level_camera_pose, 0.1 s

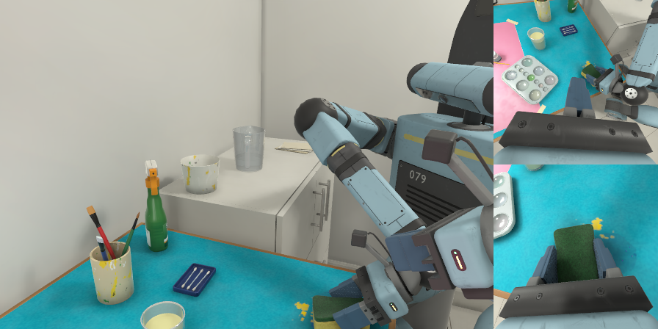R 170 452 541, -81 57 10, 11 -1 99, 54. L 175 222 357, -51 53 68, 80 0 60, 0. Camera 491, 0 31 95, 100 0 0
R543613385419557510511499599054 L544555339449553568580500560000

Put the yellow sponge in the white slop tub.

R543615385419557509511500599052
